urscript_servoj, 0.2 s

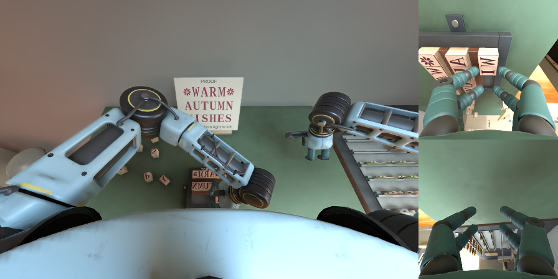R joints 112 81 -127 131 -110 95 -122, 342 -382 118, -4 -39 -92, 99 -12 1, 39, tips 18 -27 131, 19 27 131, -19 28 131, -19 -27 131. L joints 81 -14 -111 107 88 -94 124, 184 -25 51, 1 39 -92, -100 0 -1, 30, tips 18 23 131, 19 -23 131, -19 -16 129, -19 16 128. Torso joints 703. Base. Head 0 60. Camera 119 -3 586, 50 0 -87, 0 -100 0
servoj([1.9502, 1.4054, -2.2172, 2.2845, -1.9247, 1.6608, -2.1252]) # right
rq_move(167) # right
set_thumb([0.018, -0.027, 0.131]) # right
set_index([0.019, 0.027, 0.131]) # right
set_middle([-0.019, 0.028, 0.131]) # right
set_ring([-0.019, -0.027, 0.131]) # right
servoj([1.4137, -0.2432, -1.9388, 1.8750, 1.5396, -1.6472, 2.1635]) # left
rq_move(186) # left
set_thumb([0.018, 0.023, 0.131]) # left
set_index([0.019, -0.023, 0.131]) # left
set_middle([-0.019, -0.016, 0.129]) # left
set_ring([-0.019, 0.016, 0.128]) # left
set_torso([0.703])
set_base([0.000, 0.000, 0.0000])
set_head([-0.0009, 1.0498])

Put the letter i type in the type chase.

rq_move(165) # right
set_index([0.019, 0.028, 0.131]) # right
set_middle([-0.019, 0.027, 0.131]) # right
servoj([1.4415, -0.2323, -1.8872, 1.9062, 1.5763, -1.6835, 2.1755]) # left
rq_move(182) # left
set_index([0.019, -0.025, 0.131]) # left
set_middle([-0.019, -0.018, 0.129]) # left
set_ring([-0.019, 0.018, 0.129]) # left
set_base([0.000, 0.000, 0.0001])
set_head([0.0010, 1.0492])
